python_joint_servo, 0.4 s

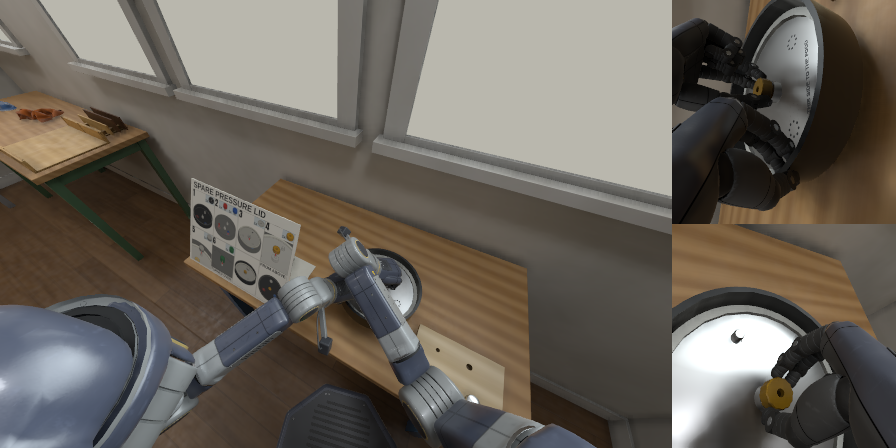R joints -36 27 -8 83 -36 -112 87, 449 -35 949, 0 0 -100, 54 -84 0, 27, tips 16 25 124, 23 68 126, 6 67 126, -10 43 56, -22 41 51. L joints 87 21 -124 118 8 -63 -23, 392 67 943, 36 21 -91, -50 87 0, 0, tips 15 -40 124, 24 -54 124, 6 -53 125, -10 -43 56, -22 -42 51. Torso joints 697. Base. Camera 110 20 1557, 65 15 -74, 23 -97 0
right.servo_j([-0.623, 0.464, -0.146, 1.442, -0.620, -1.954, 1.521])
right.gripper.move(0.027)
right.move_thumb(0.016, 0.025, 0.124)
right.move_index(0.023, 0.068, 0.126)
right.move_middle(0.006, 0.067, 0.126)
right.move_ring(-0.010, 0.043, 0.056)
right.move_little(-0.022, 0.041, 0.051)
left.servo_j([1.512, 0.375, -2.167, 2.061, 0.136, -1.092, -0.400])
left.gripper.move(0.000)
left.move_thumb(0.015, -0.040, 0.124)
left.move_index(0.024, -0.054, 0.124)
left.move_middle(0.006, -0.053, 0.125)
left.move_ring(-0.010, -0.043, 0.056)
left.move_little(-0.022, -0.042, 0.051)
torso.move(0.697)
base.move(0.000, 0.000, 0.000)

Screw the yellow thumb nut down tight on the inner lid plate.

right.servo_j([-0.436, 0.213, -0.209, 1.764, -0.417, -1.515, 0.761])
right.gripper.move(0.040)
right.move_thumb(0.015, 0.019, 0.124)
right.move_index(0.023, 0.075, 0.126)
right.move_middle(0.006, 0.075, 0.126)
right.move_ring(-0.010, 0.041, 0.062)
right.move_little(-0.022, 0.039, 0.056)
left.servo_j([1.510, 0.371, -2.163, 2.059, 0.136, -1.093, -0.403])
left.move_thumb(0.016, -0.059, 0.116)
left.move_index(0.022, -0.049, 0.122)
left.move_middle(0.005, -0.044, 0.120)
left.move_ring(-0.011, -0.042, 0.056)
left.move_little(-0.021, -0.041, 0.051)
